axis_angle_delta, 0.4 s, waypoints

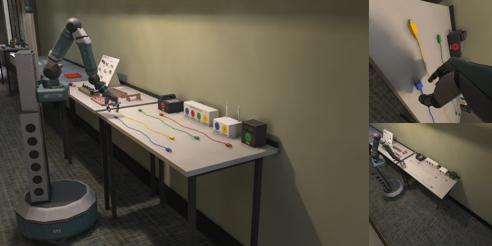R 428 -190 55, 2 -54 -84, 95 27 -16, 23, tips 15 21 124, 15 73 125, 6 44 74. Base. Camera 230 -2611 683, 26 92 -29, 96 -27 0

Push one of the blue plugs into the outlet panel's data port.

position: 1.3 -1.0 -3.2; rotation: -0.98 -0.22 0.02 0.6; gripper: 1.5; thumb: 0.0 0.5 0.0; index: 0.0 -0.5 0.0; middle: 0.0 0.0 -0.1
base: 0.0 0.0 0.0
